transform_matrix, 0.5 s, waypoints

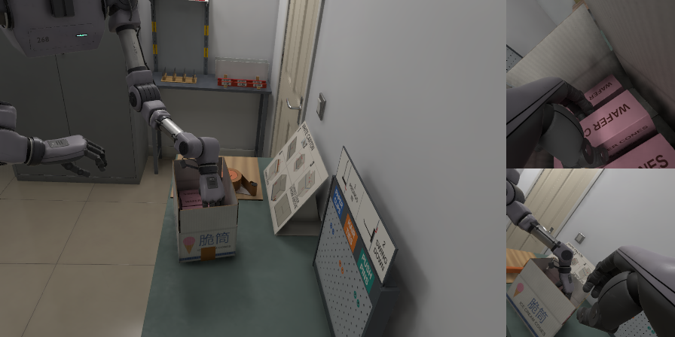R 561 -153 1232, 5 49 -87, 10 86 50, 22, tips 15 28 125, 22 65 125, 5 66 125, -12 66 122, -32 67 109. L 615 180 949, 1 1 -100, -89 46 0, 42, tips 15 -17 125, 23 -74 125, 5 -74 125, -12 -42 58, -28 -39 52. Base. Camera 1431 -469 1803, -58 61 -53, 68 73 8
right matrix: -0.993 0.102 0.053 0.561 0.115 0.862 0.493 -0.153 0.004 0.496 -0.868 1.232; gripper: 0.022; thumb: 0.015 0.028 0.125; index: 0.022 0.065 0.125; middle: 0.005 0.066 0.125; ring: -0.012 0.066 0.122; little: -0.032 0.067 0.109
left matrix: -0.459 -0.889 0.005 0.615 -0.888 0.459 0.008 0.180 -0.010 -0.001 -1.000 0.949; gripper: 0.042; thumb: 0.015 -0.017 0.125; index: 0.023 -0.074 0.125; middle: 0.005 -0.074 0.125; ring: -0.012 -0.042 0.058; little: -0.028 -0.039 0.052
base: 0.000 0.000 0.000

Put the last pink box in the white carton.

right matrix: -0.993 0.101 0.053 0.561 0.114 0.862 0.493 -0.153 0.004 0.496 -0.868 1.232; gripper: 0.023; thumb: 0.015 0.029 0.125
left matrix: -0.459 -0.888 0.005 0.625 -0.888 0.459 0.009 0.174 -0.010 -0.001 -1.000 0.949; gripper: 0.028; thumb: 0.015 -0.023 0.123; index: 0.023 -0.071 0.125; middle: 0.005 -0.071 0.125; ring: -0.011 -0.041 0.059; little: -0.027 -0.039 0.052
